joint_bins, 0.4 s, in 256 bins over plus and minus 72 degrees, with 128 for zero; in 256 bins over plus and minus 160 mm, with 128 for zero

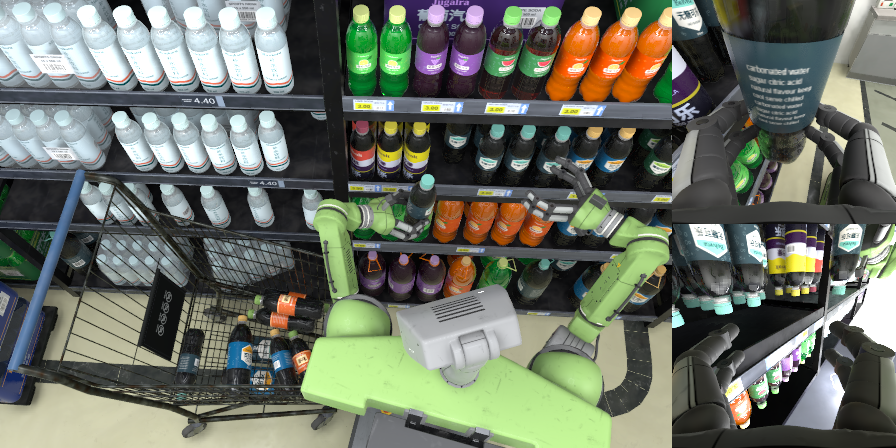R joints 23 -2 77 70 122 -108 -90, 534 -119 1283, 44 90 -1, -90 44 2, 101, tips 18 -58 147, 18 59 147, -18 58 147, -18 -59 147. L joints 27 -20 68 88 118 -132 91, 493 149 1084, 47 -78 -41, -86 -50 -4, 52, tips 18 32 146, 18 -36 146, -18 -38 146, -18 34 146. Torso joints 650. Base. Camera -250 86 2432, 43 17 -88, 27 -96 -5

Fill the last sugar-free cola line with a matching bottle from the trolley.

128 129 128 127 128 128 129 205 128 128 128 128 128 128 128 128 128 128 128 128 99 149 129 115 109 139 138 76 128 128 128 128 128 128 128 128 128 128 128 128 124 128 128 128
